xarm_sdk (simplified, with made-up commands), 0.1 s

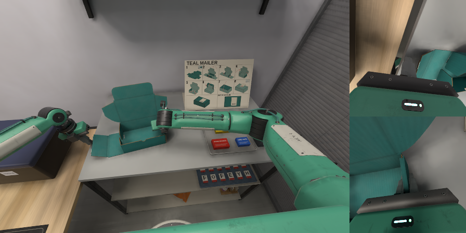R 641 18 25, 53 12 -84, 19 -98 -2, 9. L 574 386 26, 4 -24 -97, 20 -95 25, 0. Base. Head -6 46. Camera 134 -6 625, 69 -7 -72, -10 -100 0
right.set_servo_cartesian([640.8, 18.4, 24.6, -178.6, -32.8, 10.2])
right.set_gripper_position(73)
left.set_servo_cartesian([574.1, 386.0, 26.0, 165.8, 0.5, 11.5])
left.set_gripper_position(0)
base.move(0.0, 0.0, 0.0)
head.move(-5.7, 45.8)

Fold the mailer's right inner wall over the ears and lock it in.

right.set_servo_cartesian([642.4, 18.3, 18.9, -177.9, -34.3, 9.7])
right.set_gripper_position(61)
left.set_servo_cartesian([574.2, 386.1, 25.6, 165.8, 0.5, 11.5])
head.move(-5.6, 45.8)
